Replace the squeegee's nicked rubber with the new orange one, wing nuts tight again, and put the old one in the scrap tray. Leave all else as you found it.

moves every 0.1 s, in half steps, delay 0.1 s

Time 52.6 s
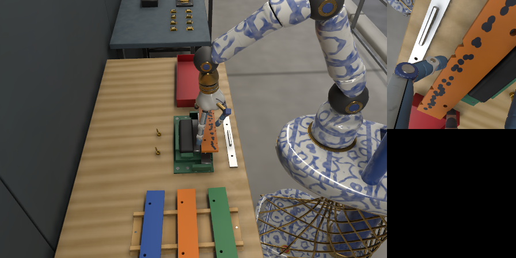C546 R513687441510600500401510497126t500486647i585550638m414549638e576581436

R485500612
R481500628
R480498635
R479498636
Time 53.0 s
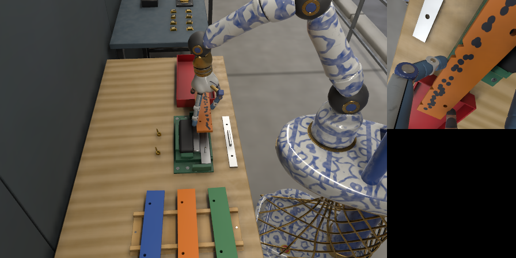C546 R509688465511599500401511497126t500486647i585550638m414549638e572584444

R479498636
R480498639503502499500
R479500636
R479500632
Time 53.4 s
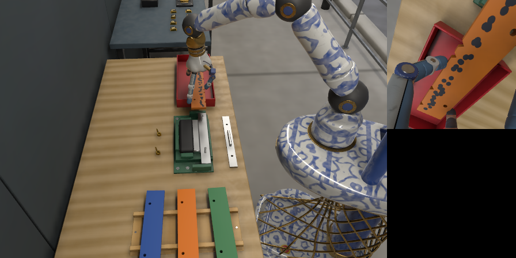C546 R505687493511599500401511498126t500486647i585550638m414549638e565592456

R483502620
R485506599
R490512565
R495516531500500500500
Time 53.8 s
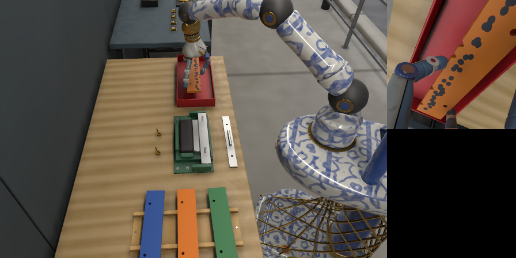C546 R501688517512599500401512498126t500486647i585550638m414549638e558604469

R497510510
R499504502
R500500500502500501500
hold
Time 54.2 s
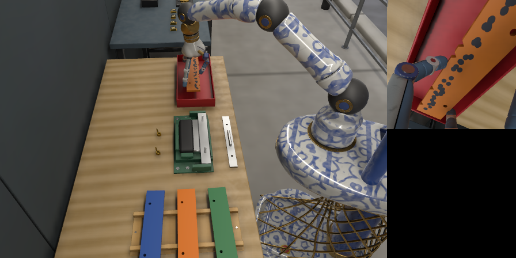C546 R501691519512599500401512498126t500486647i585550638m414549638e557608472

R500502500
R499518502501500498500
R500536504501500494500
R500546504
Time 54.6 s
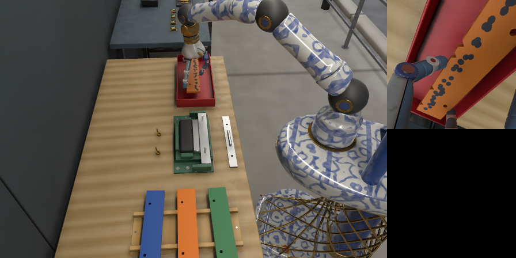C546 R501693519512599501401513498126t500486647i585550638m414549638e557608472

R499542502502500496500
R501528498
R501516498500500500500
R500508500
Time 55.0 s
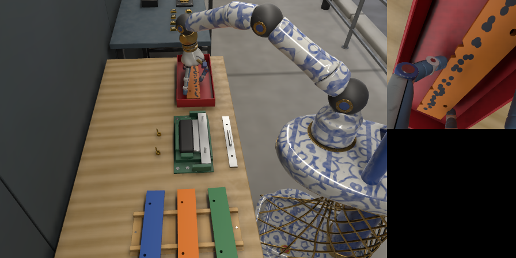C546 R501701520515599501401515498126t500486647i585550638m414549638e554613473

hold
hold
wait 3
Rt500495500i506503495m495503495
Rm494504495
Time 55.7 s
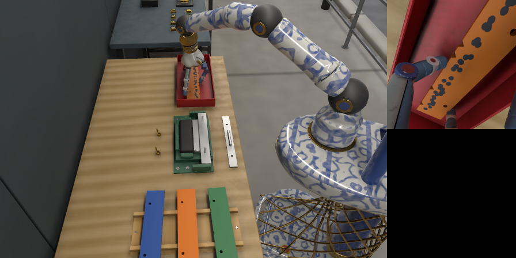C546 R501702520515599501401515498126t500486647i585550638m414549638e554613474

Rt500495500i507503494m494504494
Rt500495500i505503496m496503496
Rt500495500i501501499m498501498
Rt500495500
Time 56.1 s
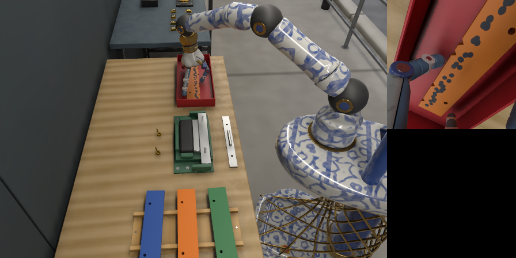C546 R501701520515599501401515498139t500480647i592553633m408553633e554613473

Rt500495500i501500499m497501498
Rt500495500i501500499m498502498
Rt500495499m498502497
Rt500495499i499500500
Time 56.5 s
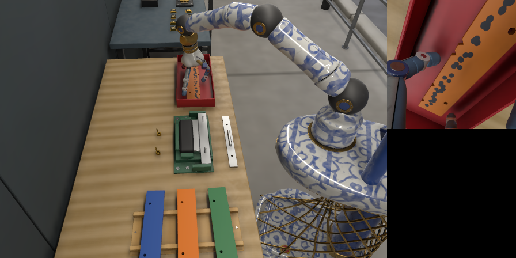C546 R501702520515599501401515498142t500474647i593554632m407553632e554613473

Ri499499501m498501498
Rt500499499
R500496500m497501498
R500480500t500501499m498501498
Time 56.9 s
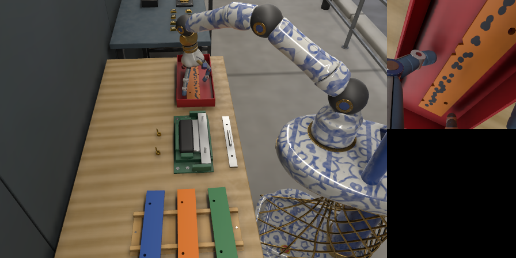C546 R501702520515599501401515498142t500469646i592553632m407554632e554613473

R501458498t500502499m498501497
R501430494t500501499m499501498
R500414479t500499499m500500499
R499434438t500499499m503498503
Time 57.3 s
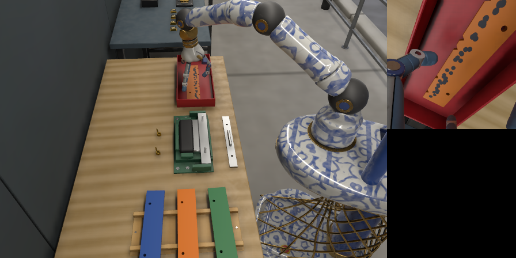C546 R501693519515599501401515498142t500471645i592553633m405555630e555610472

R498468394t500500499
R497492371t500502499m503498503
R497498367t500501499
R498500369t500501499
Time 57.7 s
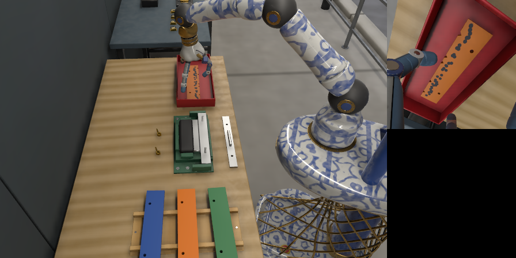C546 R500685501515599501401515498142t500470643i592553633m408553632e559599461

R499500368499498502500t500501499
R497500367t500502499
R498498369497500501500t500503499
R495500370497500501500t500503498
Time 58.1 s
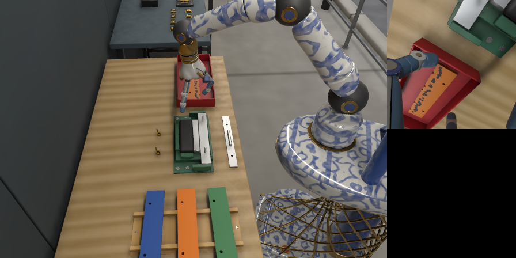C546 R500685473514599502401514497142t500472642i592553633m409553633e563591449

R496500368t500502499
R497500367t500501500
R497500367499500502500
R499500368t500499501
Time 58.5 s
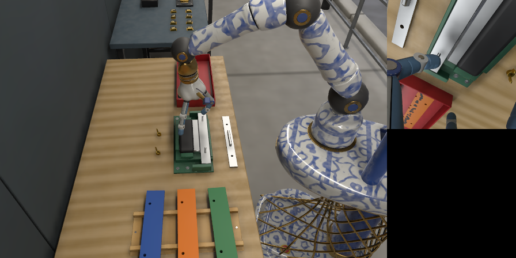C546 R500685445513599501401513497142t500475641i592553633m409553633e565588438

R498500369t500499501
R496500368497500501500
R496500368
R498500369498498504500e494512444
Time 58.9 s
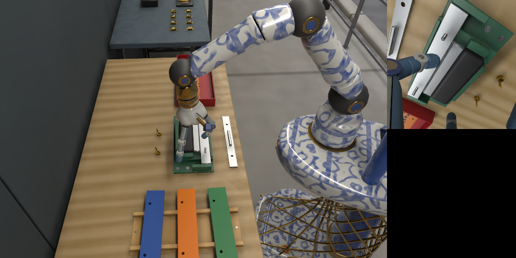C546 R499685417513599501401513497142t500474642i592553633m409553633e565589428

R499500368
R499500368
R496500368499500502500
R496502368
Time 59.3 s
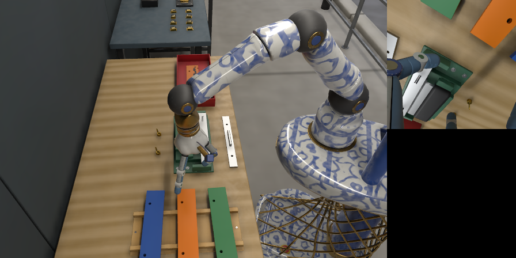C546 R499685390511599501401511496142t500474642i592553633m409553633e562593416

R498502369
R498502374499500502500
R498504385
R499516418
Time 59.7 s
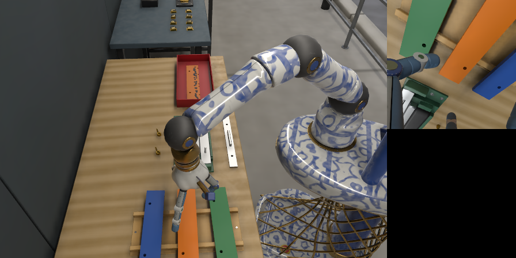C546 R498685363511599501401511496142t500474642i592553633m409553633e558602403

R499528452
R499526481
R500516496
R500506500499500502500
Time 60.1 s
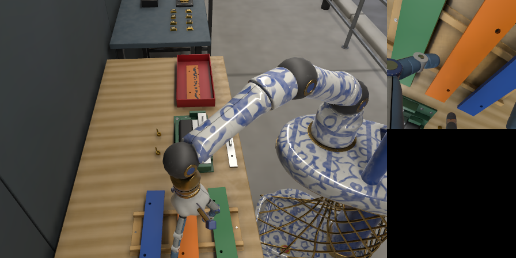C546 R498690350511599501401511496142t500474642i592553633m409553633e556610396

hold
hold
hold
R495518509
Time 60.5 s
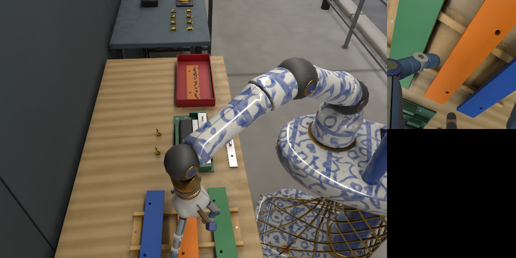C546 R498690350510600501401510496142t500474642i592553633m409553633e556610396

R492536514497500501500
R493544512
R499538506
R501528503
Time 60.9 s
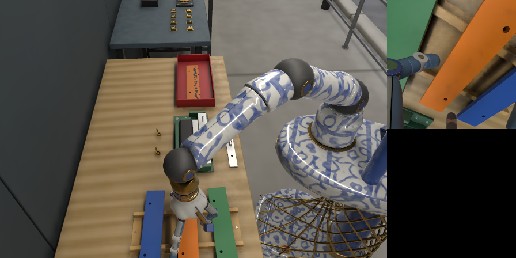C546 R497697352510600499401510496142t500474642i592553633m409553633e555611397

R504518502
R502508501
hold
hold
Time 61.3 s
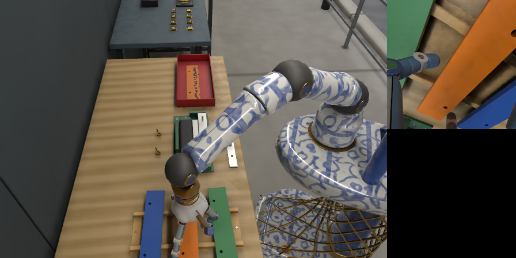C546 R497701352510600499401510496142t500474642i592553633m409553633e554612397

hold
Rt500502503i494497505m506497505
hold
Rt500502503
Rt500503502i497498502m504498503
Rt500505501i497498502m505496504
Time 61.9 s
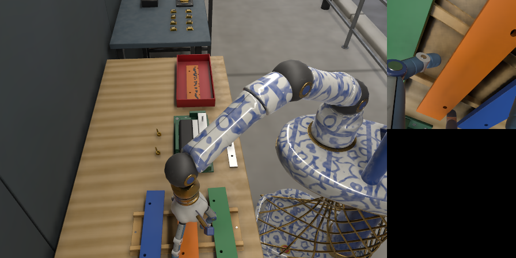C546 R497701352510600499401509496135t500476645i588551636m413551636e554612397

Rt500506500i497498502m506495505
Rt500507499i496498503m506495504
Rt500508499i496497503m504497503
Rt500509497i497498502m500499500
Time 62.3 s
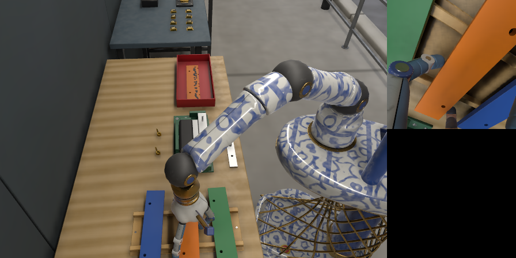C546 R497701352510600499401510496125t500481646i585549638m418547640e554612397

Rt500510496m497501498
Rt500510496i499497501m495502496
Rt500510496m493502495
R500498500t500510496i500495502
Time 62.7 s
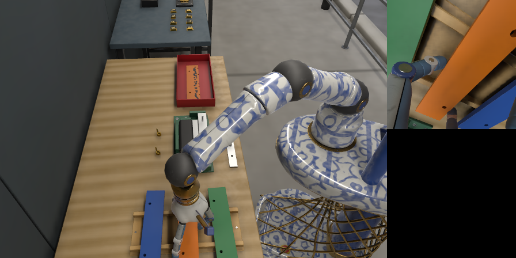C546 R497701352510600499401510496124t500485646i584550638m417550639e554612397

R500490500t500510496i500494502m496497499
R502478501
R502464501
R500456500
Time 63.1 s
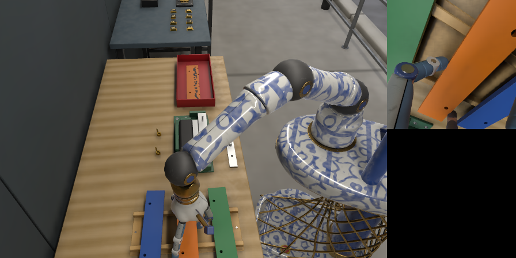C546 R497699352510600499401510496127t500487646i585550638m412552636e555611397

R500464500
R500478500
R500490500
hold
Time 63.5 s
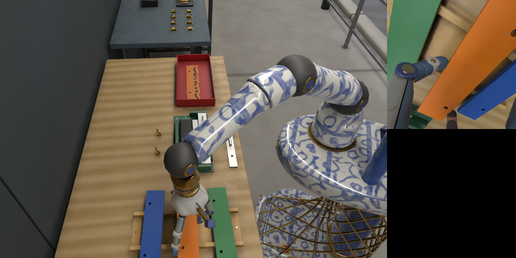C546 R497692352510600499401509496127t500486646i585550638m412551636e556609398

hold
R502490508
R508482518
R520482543
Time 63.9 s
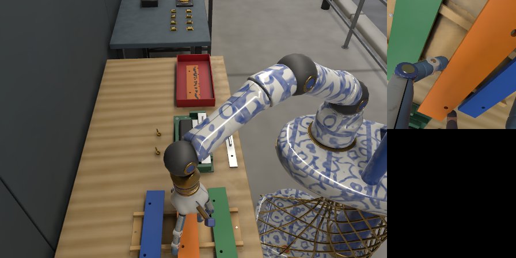C546 R498691353510600499401509496127t500486646i585550638m412551636e556608398

R531488569
R542494595501500498500
R549496611
R553498617
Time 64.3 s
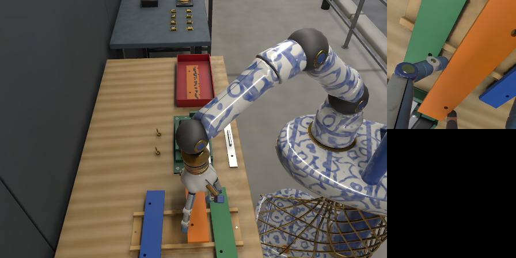C546 R505689369510600499401510496127t500486646i585550638m412551636e562597406

R554498620501502498500
R554498620502502496500
R553498617502500496500
R555498618
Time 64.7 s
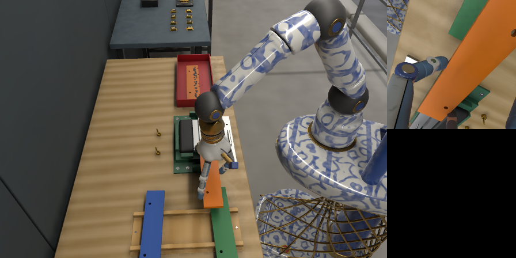C546 R516689393510599499401510497127t500486646i585550638m412551636e572585419

R555498618502500496500
R549498611
R543500598502500496500
R533500577
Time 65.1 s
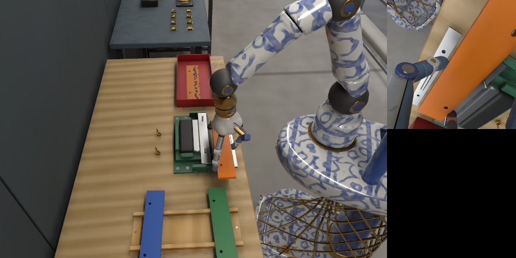C546 R526689417511599500401511497127t500486646i585550638m412551636e582578429

R523498554
R513498530
R506498514501500498500
hold
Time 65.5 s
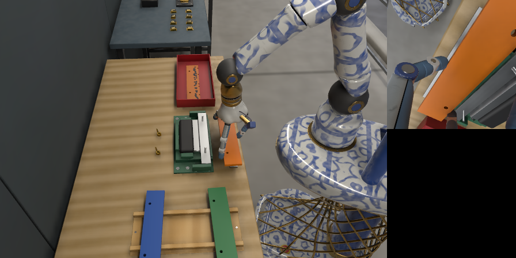C546 R531689427512599500401512497127t500486646i585550638m412551636e587576432

hold
hold
R481500510
R459500521
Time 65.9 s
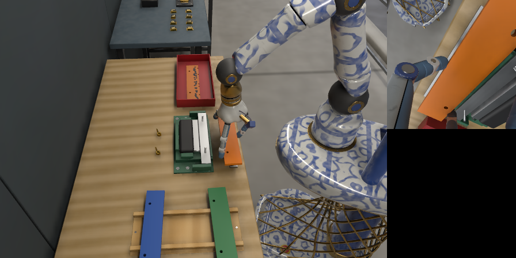C546 R531689427513599500401513497127t500486646i585550638m412551636e586576432

R441500530
R435500533499502502500
R445500530
R462500520
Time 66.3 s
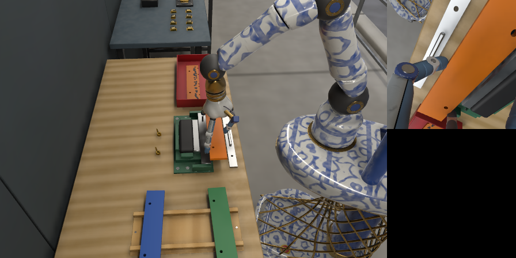C546 R518689433513599500401513498127t500486646i585550638m412551636e578580434

R478498511
R490498506
R496498503
hold
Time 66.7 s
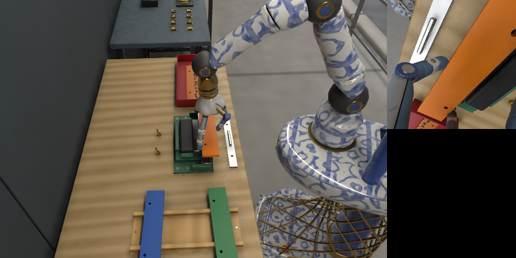C546 R514689436513599500401513498127t500486646i585550638m412551636e574582435

hold
R501502498502502501500
R498506499
R500508500
R500508500
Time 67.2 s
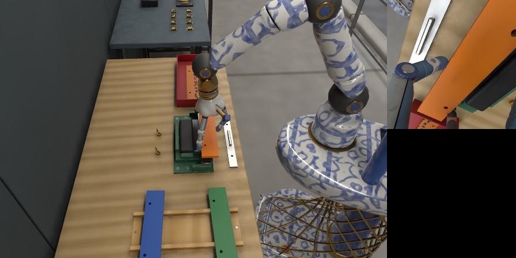C546 R514690435512599500401512499127t500486646i585550638m412551636e574582434

R500510500
R500512500
R500508500
hold
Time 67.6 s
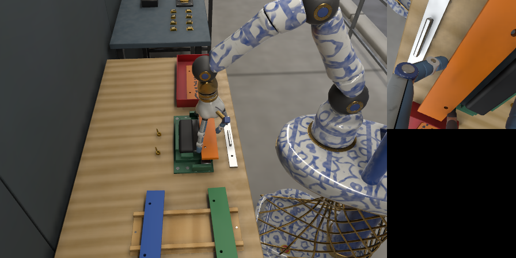C546 R514692435512599500401512499127t500486647i585550638m412551636e573583434

hold
R500514500e493506492
R500526500
R500524500
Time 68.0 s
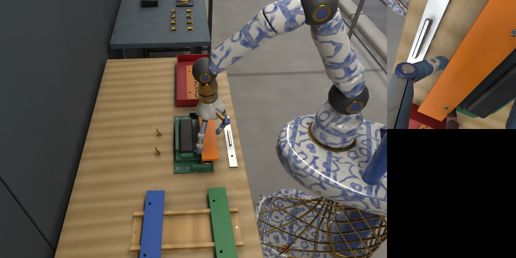C546 R514695435512599500401512499127t500486647i585550638m412551636e572583434

R500514500
hold
hold
hold
